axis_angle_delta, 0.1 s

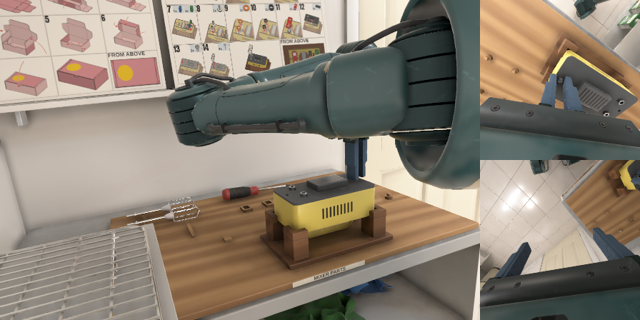R 415 -27 1236, 0 0 -100, 0 100 0, 110. L 362 245 1016, 0 0 -100, -74 67 0, 13. Base. Camera -270 352 1213, 95 18 -25, 16 -98 -9

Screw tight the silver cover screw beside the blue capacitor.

right position: 0.0 0.0 0.0
left position: -0.1 0.1 0.1; rotation: 0.00 0.00 1.00 29.5
base: 0.0 0.0 0.0
